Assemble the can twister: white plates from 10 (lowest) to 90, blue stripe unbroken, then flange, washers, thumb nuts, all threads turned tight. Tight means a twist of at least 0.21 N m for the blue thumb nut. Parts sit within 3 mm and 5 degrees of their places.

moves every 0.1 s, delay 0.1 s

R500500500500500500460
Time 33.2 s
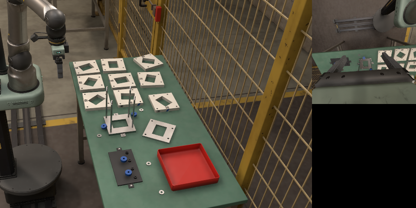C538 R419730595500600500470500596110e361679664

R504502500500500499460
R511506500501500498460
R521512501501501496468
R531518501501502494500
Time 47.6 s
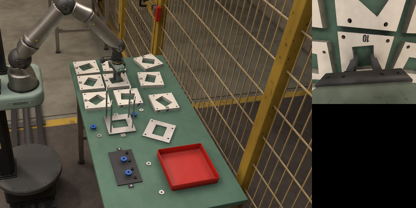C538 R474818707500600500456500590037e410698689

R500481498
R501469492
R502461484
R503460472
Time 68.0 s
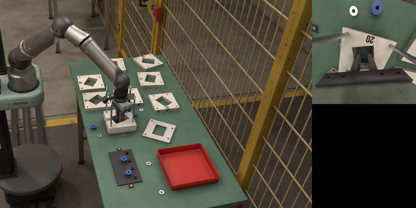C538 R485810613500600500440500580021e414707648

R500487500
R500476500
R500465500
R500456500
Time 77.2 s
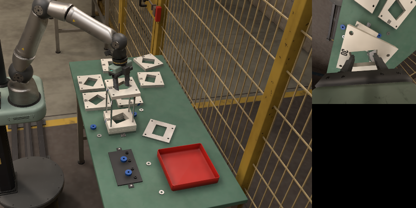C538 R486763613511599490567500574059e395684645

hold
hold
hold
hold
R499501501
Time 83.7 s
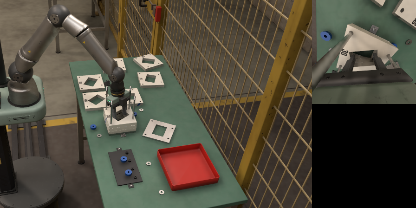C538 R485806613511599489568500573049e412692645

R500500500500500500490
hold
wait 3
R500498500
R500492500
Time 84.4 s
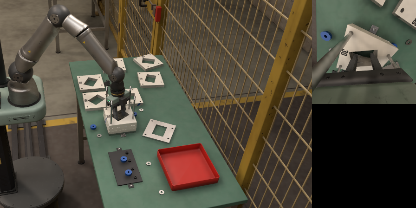C538 R485806613511599490568500573039e411692645

R500485500
R500474500
R500464500
R500457500
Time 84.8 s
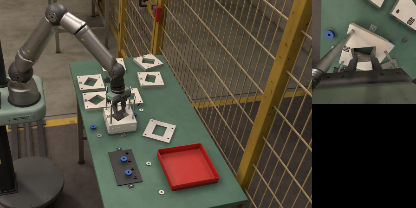C538 R485797613511599490568500573039e406689645

R500454500
R500454500
R500455500
R500461500
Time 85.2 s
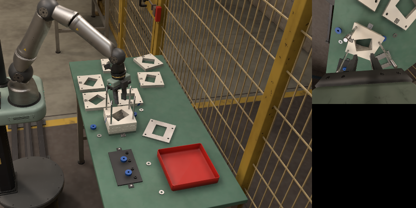C538 R485776613512599489568500573039e398685646

R500468500
R501479500
R501487500
R500494500
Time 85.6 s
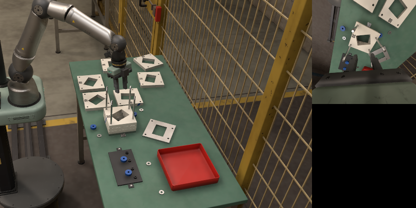C538 R485764613511599490568500573039e395684646

hold
hold
hold
hold
B500504500
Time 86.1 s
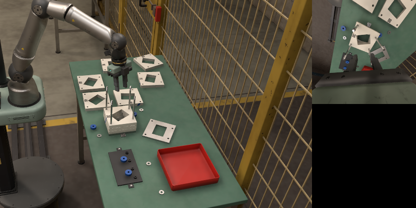C538 R485763613511599489568500573039e395684646

B500516500
B500531500
B500545500
B500552500
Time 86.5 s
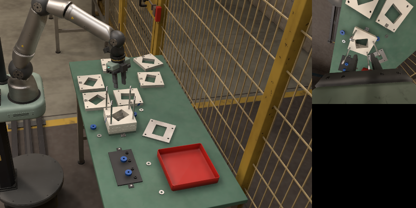C538 R482763625511599490568500573039e391684657

B500553500
B500549500
B500539500
B500524500
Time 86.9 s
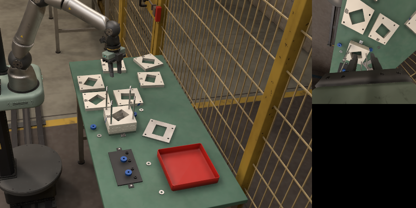C538 R475763646511599489568500573039e385684678

B500508500
hold
hold
hold
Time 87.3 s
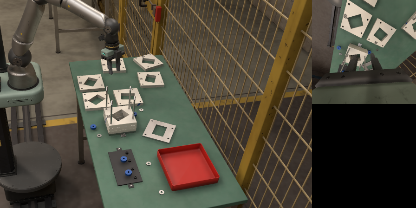C538 R475763648511599489568500573039e384684680

hold
R500500500500499500503
R499501501500497500500
R497501501500494500500
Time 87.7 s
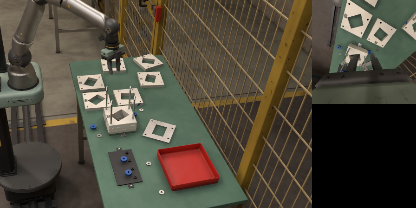C538 R475763648511599490567500574039e384684680

R496503502501488501500
R494505503501483501500
R493509503501479501500
R492510504500474501500
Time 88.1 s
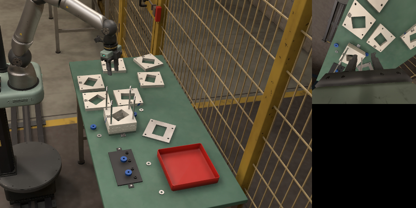C538 R472765649512599494546500589042e382683679

R491513505500469502500
R490514505501466502500
R490515504501466502500
R490516505500465502500
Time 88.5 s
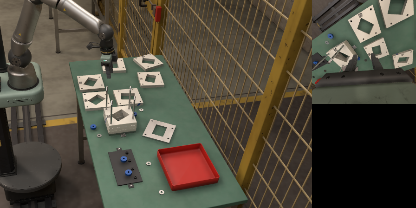C538 R468771651511599500498500600042e380682677

R490516505500465502500
R490517504499465502500
R490517504499465502500
R489516504499465502500
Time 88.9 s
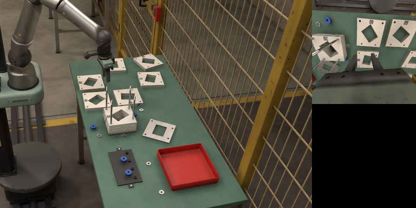C538 R463779653506600504446500584042e381683675

R489516503499465501500
R490516503499465501500
R490516503498465501500
R491516503498465501500
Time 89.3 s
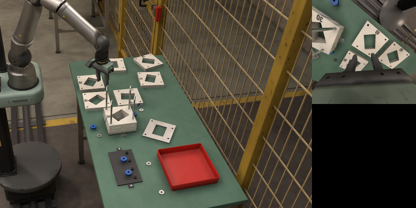C538 R459786654502600505410500544042e382683674

R490517503498466501500
R491517503498466500500
R491517503498468500500
R492518502499472500500
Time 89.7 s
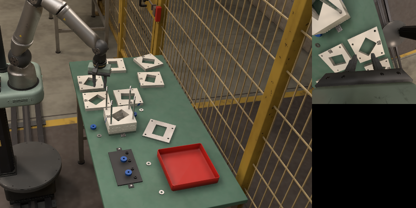C538 R454794656500600502400500494042e383684673

R494518502499477500500
R495519502499481499500
R496521502499486499500
R497523500499490500500
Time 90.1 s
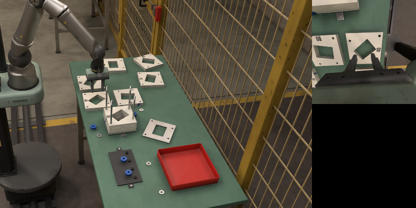C538 R452803657500600500407500464042e385685671

R499520501
R500514501500498500500
R500508500
hold
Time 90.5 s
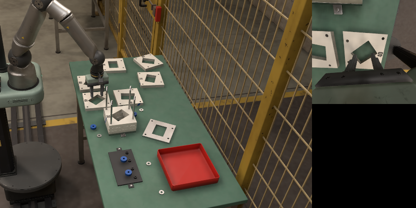C538 R452809657500600500409500459042e389687670

hold
hold
hold
R499509500
R499517500
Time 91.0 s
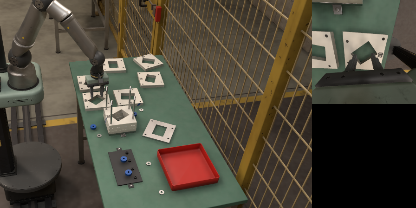C538 R452811657500600500409500459042e390687669

R500518500
R500515500
R500510500
R501505500500501499518
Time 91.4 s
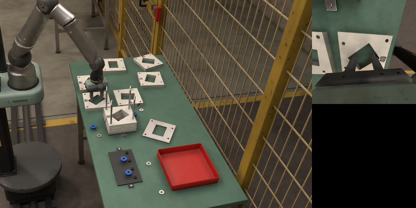C538 R452818657499600500409500459042e395690668

hold
R500500500500500500500
hold
hold
hold
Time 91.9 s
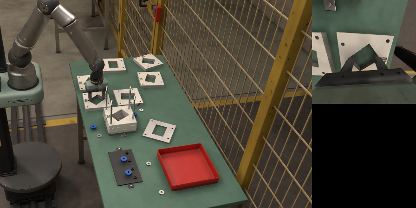C538 R452818657500600500408500460059e395690668

R500490500500500500514
R500478500
R501464499
R502454497
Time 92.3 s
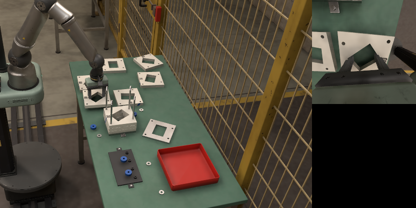C538 R452809657500600500408500460064e389687670

R503448496500499500500
R504446494
R505446494500499501500
R505446493
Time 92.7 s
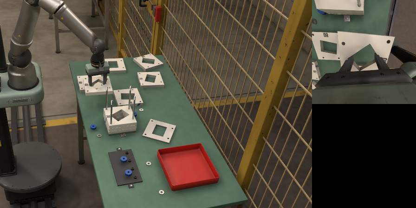C538 R453785654500600500409500459064e377682673

R508447490500499500500
R512451484500499500500
R520461474500499500500
R527472465500499500500
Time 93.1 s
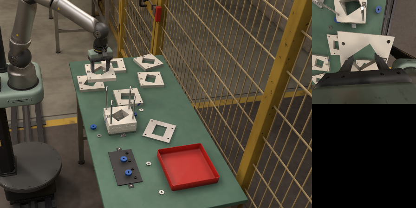C538 R459764647500600500410500457064e376681672

R531485460500499500500
R532495458500499500500
R533500456500499500500
R533501457
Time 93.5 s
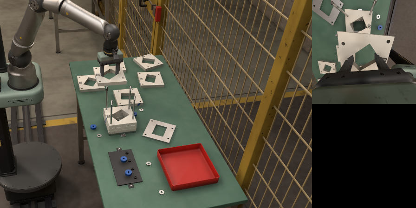C538 R473760628499600501410500456064e391689662

R530503462500499499500
R525506468
R516507479499499499500
R508508489
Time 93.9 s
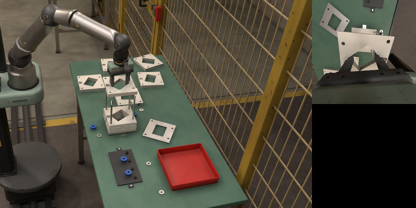C538 R484763614500600500411500454064e403699654

R503504496
R501501499500500500500
hold
hold
hold
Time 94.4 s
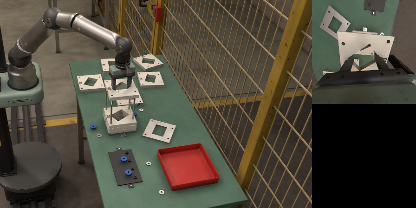C538 R485764613500600500411500454064e404700653

hold
R500502500
R500505500
R500507500
R500510500
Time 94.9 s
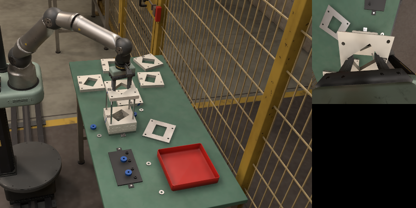C538 R485766613500600500411500454064e404700653

R500515500500497500500
R500519500500496500500
R500514500500501500500
R500507500500505500500
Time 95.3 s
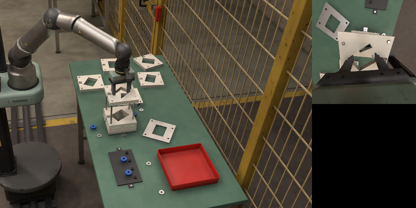C538 R485772613500600500411500454064e405700653

R500504501500503500500
R500501500500499500500
hold
hold
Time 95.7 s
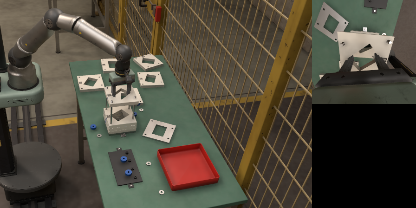C538 R485774613499600500411499454064e405701652

hold
R500499500
hold
R500500500
R500506500
R500515500
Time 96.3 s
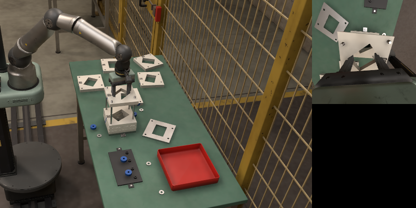C538 R485775613500600500411500455064e405701652

R500527500
R500537500
R500541500
R500539501
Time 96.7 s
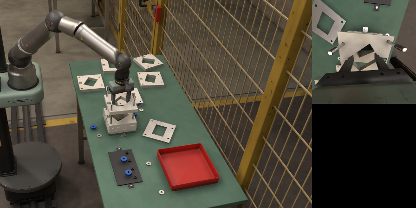C538 R485790613500600500411500455064e408704651

R500531500
R500522500500499500500
R499513500
R500508500
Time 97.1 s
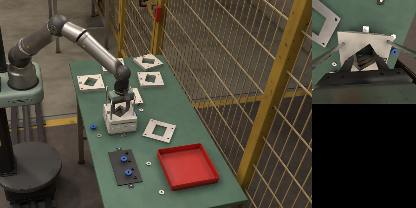C538 R485801613500600500411500454064e410707649

R500503500
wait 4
R500501500
hold
hold
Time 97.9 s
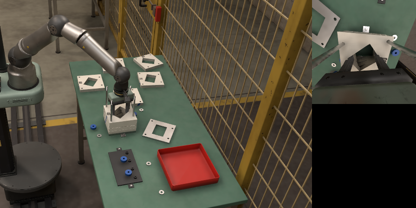C538 R485802613500600500411500454064e410707649

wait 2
R500501500500500501490
R500501500500500501490
R500501500500500500490
R500500500500500500489
hold
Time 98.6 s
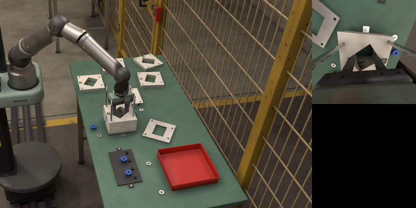C538 R485802613500600500411500454043e410707649

hold
hold
R500499500
R500496500
R500488500
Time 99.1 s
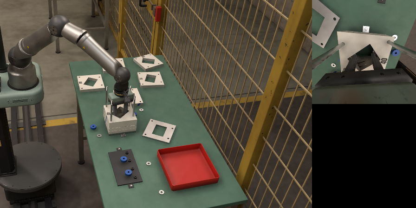C538 R485802613500600500411500454043e410707649

R500477500
R500463500
R500453500500499500478
R500448500499496500500
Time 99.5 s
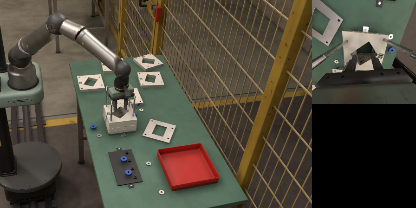C538 R485789613500600500411500454043e407703651

R501449502499493500500
R502453508499492499500
R504462517498491499500
R507478529498491499500
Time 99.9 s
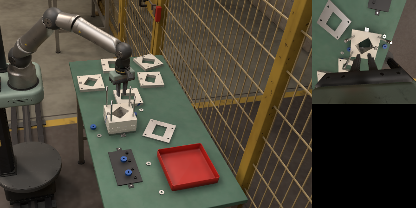C538 R486767616501600498417500445021e403698654

R509494538499492499500e499492520
R510504545499492499500e500493521
R512508550498492499500
R512511551498492499500
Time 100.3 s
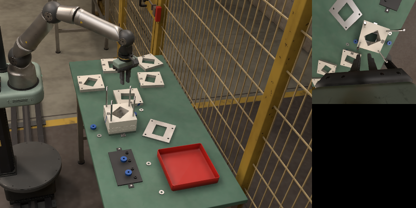C538 R490765634503600496425500434021e402695663

R512512551499491498500
R512513551499491498500
R512513551499491499500
R512513551499491499500
